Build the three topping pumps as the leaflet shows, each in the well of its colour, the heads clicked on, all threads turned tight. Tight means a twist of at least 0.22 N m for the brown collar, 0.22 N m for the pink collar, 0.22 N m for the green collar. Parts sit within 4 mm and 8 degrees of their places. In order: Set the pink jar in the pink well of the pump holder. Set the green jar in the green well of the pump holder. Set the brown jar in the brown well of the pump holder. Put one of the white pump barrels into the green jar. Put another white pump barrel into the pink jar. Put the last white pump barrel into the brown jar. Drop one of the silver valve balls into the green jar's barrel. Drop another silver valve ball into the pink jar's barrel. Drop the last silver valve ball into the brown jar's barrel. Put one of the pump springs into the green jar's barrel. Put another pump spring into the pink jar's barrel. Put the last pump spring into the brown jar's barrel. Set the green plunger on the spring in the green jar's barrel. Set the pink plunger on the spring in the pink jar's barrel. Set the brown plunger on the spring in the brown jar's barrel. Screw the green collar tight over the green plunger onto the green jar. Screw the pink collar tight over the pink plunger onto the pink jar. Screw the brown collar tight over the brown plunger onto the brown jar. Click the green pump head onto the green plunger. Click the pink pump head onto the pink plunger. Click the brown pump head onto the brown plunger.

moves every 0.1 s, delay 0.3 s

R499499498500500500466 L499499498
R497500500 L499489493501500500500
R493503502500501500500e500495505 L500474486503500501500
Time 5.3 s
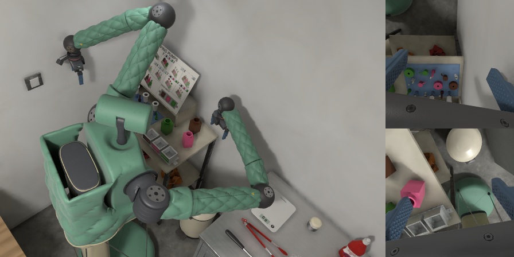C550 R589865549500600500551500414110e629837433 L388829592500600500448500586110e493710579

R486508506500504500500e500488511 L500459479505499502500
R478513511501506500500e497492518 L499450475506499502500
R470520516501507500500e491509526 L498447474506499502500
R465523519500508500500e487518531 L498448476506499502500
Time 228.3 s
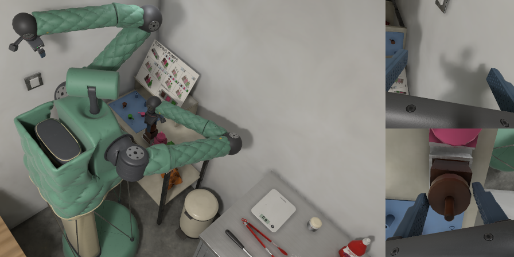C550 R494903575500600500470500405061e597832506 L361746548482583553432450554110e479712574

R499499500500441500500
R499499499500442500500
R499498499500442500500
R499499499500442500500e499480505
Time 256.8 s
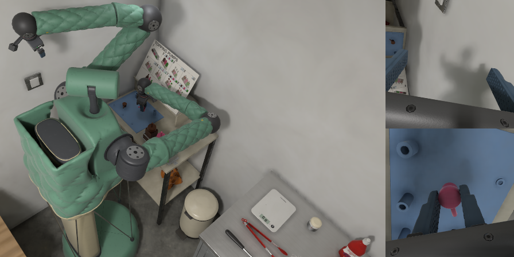C550 R477907621500600500465500406028e572836540 L361746548482583553432450554110e479712574

R513465471500486500500
R520475460500480500500
R522485452499477500500
R524492449499475500500
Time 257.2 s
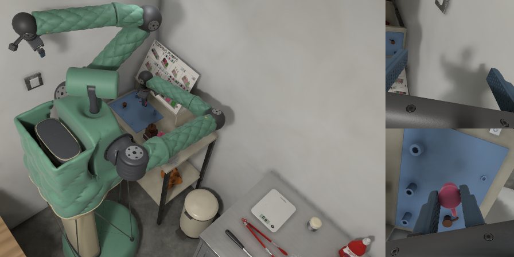C550 R481891614500600500477500403028e578826535 L361746548482583553432450554110e479712574

R524494450500475500500
R524495450500475500500
R524496450499475500500e526492453
R523496450499475500500e524490452
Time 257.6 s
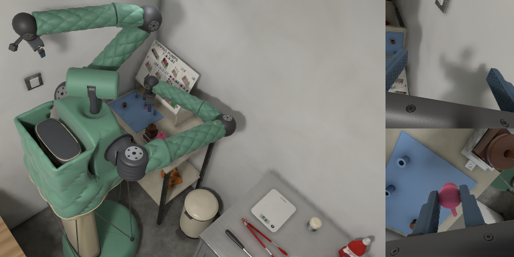C550 R491887595500600501511501401028e591821519 L361746548482583553432450554110e479712574

R523496451499475500500
R522496454499477500500
R519496459499480500500
R514497468500484500500
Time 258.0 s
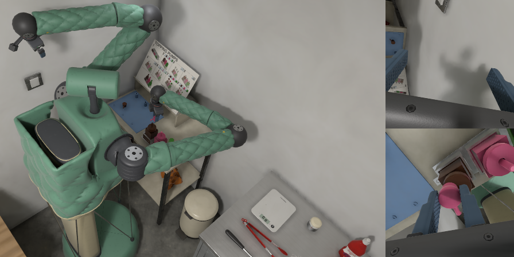C550 R500885577500600500542500409028e599818505 L361746548482583553432450554110e479712574

R510498477500488500500
R506499486499492500500
R503500493499496499500
hold
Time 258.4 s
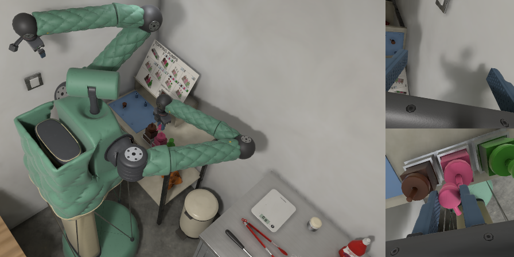C550 R509884560499600501566501425028e607816484 L361745547482583553432450554110e479712574

hold
R498499500
hold
hold
